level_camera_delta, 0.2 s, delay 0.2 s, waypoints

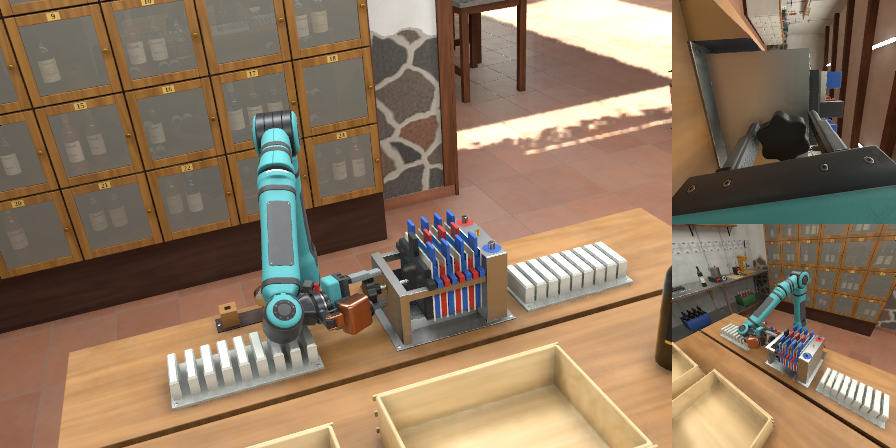R -5 831 1261, 92 3 40, -5 -98 17, 66. Base. Camera 1829, -5 46 88, 99 12 0

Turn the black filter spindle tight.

R500501499419500477500 B500501500
